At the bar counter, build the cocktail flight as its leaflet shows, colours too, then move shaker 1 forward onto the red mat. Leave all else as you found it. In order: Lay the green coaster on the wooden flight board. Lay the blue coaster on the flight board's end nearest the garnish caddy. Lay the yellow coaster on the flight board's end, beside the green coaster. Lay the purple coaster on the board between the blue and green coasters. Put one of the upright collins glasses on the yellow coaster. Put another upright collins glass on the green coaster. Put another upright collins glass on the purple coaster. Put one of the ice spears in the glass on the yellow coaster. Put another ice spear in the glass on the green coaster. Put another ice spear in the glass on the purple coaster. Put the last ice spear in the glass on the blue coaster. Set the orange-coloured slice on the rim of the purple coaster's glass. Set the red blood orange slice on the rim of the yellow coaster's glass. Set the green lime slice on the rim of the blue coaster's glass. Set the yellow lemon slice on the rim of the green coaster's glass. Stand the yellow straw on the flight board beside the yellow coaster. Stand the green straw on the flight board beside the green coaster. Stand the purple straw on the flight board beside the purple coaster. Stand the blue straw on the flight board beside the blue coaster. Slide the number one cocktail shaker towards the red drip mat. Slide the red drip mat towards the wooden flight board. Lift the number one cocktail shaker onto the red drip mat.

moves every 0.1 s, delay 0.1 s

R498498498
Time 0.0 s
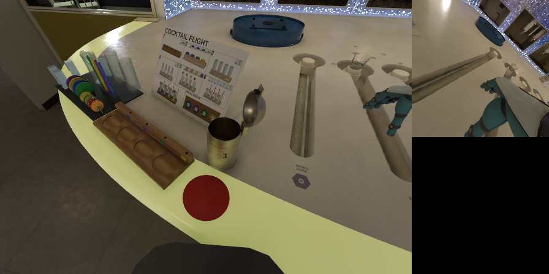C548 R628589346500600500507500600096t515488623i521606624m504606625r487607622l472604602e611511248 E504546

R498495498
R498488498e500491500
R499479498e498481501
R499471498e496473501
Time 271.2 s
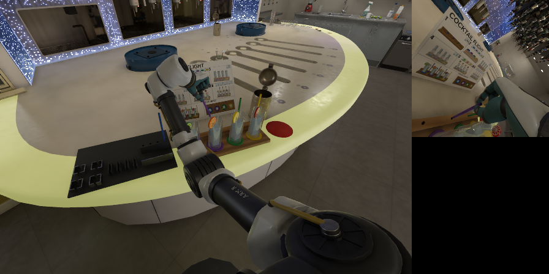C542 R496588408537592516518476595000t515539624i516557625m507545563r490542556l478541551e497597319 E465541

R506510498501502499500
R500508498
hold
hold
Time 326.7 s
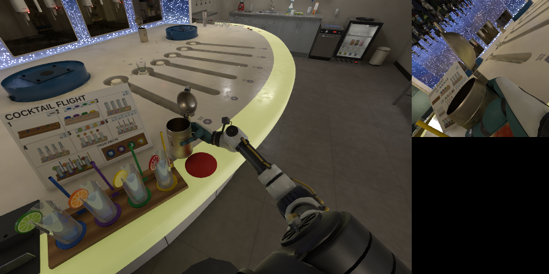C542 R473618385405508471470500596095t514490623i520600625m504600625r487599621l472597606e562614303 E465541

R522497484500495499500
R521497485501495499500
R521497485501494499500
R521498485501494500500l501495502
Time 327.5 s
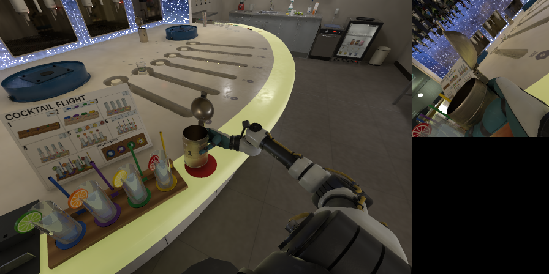C542 R490619373410509458458500591095t515491623i520600625m504600625r487599621l472596607e581601303 E465541

R510497492501497500500
Ri501477502l500499501
hold
Rt498541500l501498501
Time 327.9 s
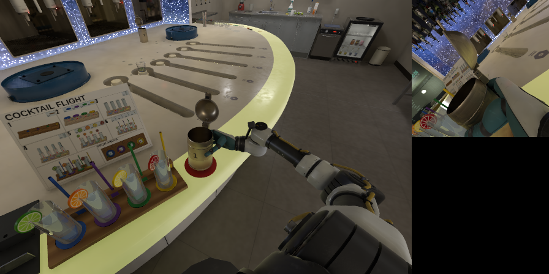C542 R493619371411509455455499589095t515491623i520600625m504600625r487599621l472596606e585596303 E465541

hold
R500499499
R500503498l500495502
R500506498
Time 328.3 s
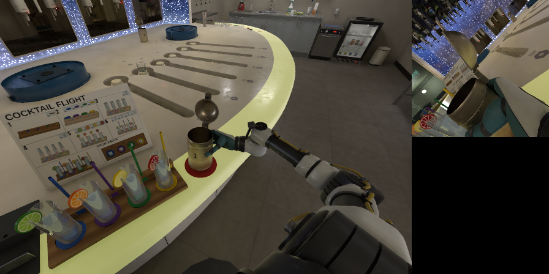C542 R493619371411509455455500589095t514491623i521600625m504600625r487599621l472597606e585596303 E465541

R499506499
R499505499
R499503499
R500501498
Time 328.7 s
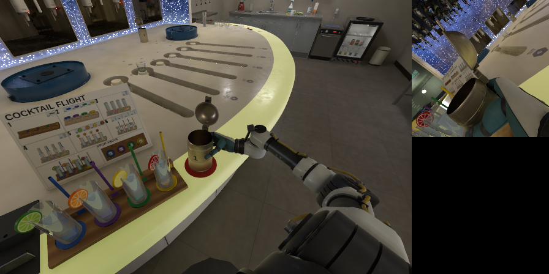C542 R493622371411509455455499589095t514491623i521600625m504600625r487599621l472596607e583599302 E465541

hold
hold
hold
R500500500t499520503i500489502m500493501r500495501l500498501
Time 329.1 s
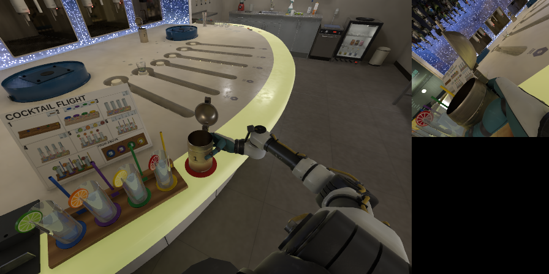C542 R493623371411509455454499589095t515491623i521600625m504600625r488599621l472596607e583599302 E465541

Rt499500500i499500500m499500500r499500500l499500500
R500500499t499498500i500502500m500502500r500502500l500502499
Rt499497499m500504500r500504500
Rt500495498i500509497m500511497r500511498l499514492
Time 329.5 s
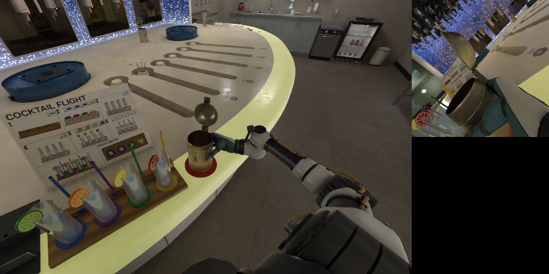C542 R493623371411509455455499589096t515487623i521603625m504602625r487601621l472597606e583600302 E465541

Rt500487493i500516492m500515493r500517493l499517489
Rt498489493i500516491m500512493l500513491
Rt497494496i500507495l500507495
Rt501500499
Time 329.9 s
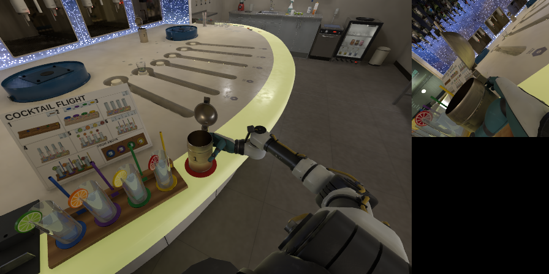C542 R493623371411509455455499589096t514475616i521619617m504617619r487618615l472613596e583600302 E465541

hold
hold
hold
R504498502
R514496507
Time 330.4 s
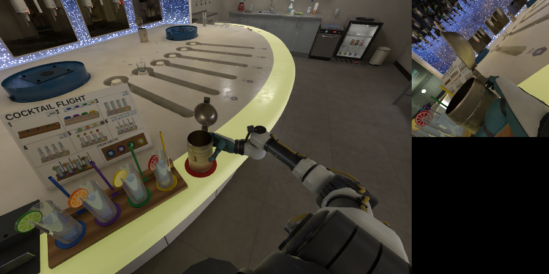C542 R493623371411509455455499589096t515476616i521618616m504618618r487619615l472614595e583600302 E465541

R525494513
R534492517
R539488519
R542481521
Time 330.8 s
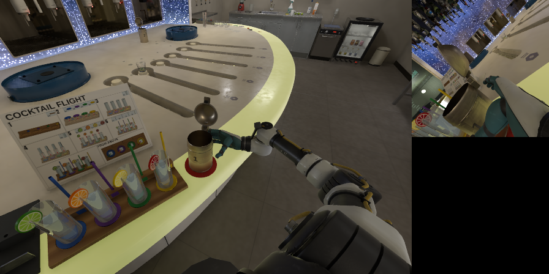C542 R502622375411509455455499589096t515476616i521618616m504618618r487619615l472614595e584596304 E465541

R539479519
R531482515
R519488509
hold
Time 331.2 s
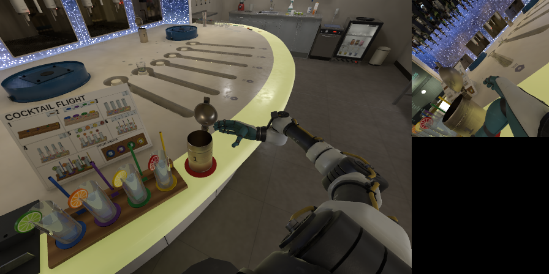C542 R517615383411510455455499589096t515476616i521618616m504618618r487619615l472614595e585589308 E465541

hold
hold
hold
hold
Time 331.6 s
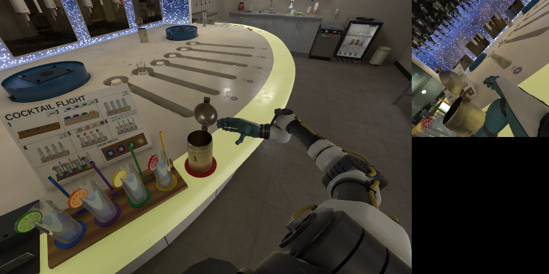C542 R520614384411509455455499589096t515476616i521618616m504618618r487619615l472614595e585588309 E465541

R500498499
hold
hold
hold
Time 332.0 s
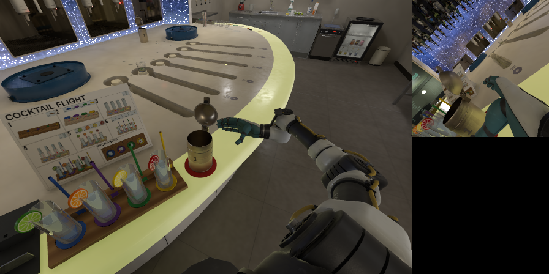C542 R520614384411509455455499589096t515476616i521618616m504618618r487619615l472614595e585588309 E465541

hold
hold
hold
hold
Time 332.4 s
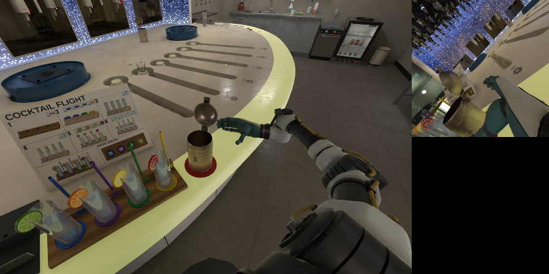C542 R520614384411509455455499589096t515476616i521618616m504618618r487619615l472614595e585588309 E465541

done
